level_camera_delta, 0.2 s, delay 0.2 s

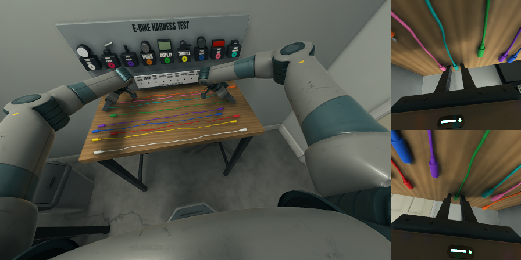R 229 538 630, 68 71 19, -27 0 96, 28. L -526 538 563, -70 71 -5, 7 0 -100, 28. Base. Camera 555, 0 81 59, 100 0 0

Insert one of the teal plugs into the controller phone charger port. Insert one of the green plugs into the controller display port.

R500500500500500500472 L501500500500500500472 B500500500
